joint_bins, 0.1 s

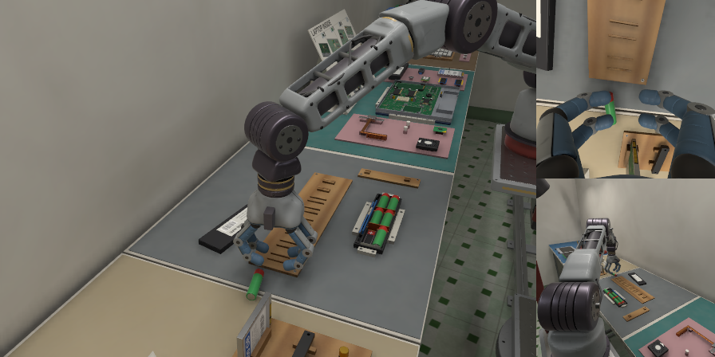R joints -55 65 52 0 64 -135, 720 613 45, 0 -1 -100, -99 -17 0, 34, tips 18 -25 131, 18 25 131, -18 25 131, -18 -25 130. Torso joints 408. Base. Camera 459 1222 583, 36 -80 -49, -91 -41 0

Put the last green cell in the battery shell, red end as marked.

128 139 104 128 141 128 68 128 128 128 128 128 128 128 128 128 128 128 128 128 128 128 128
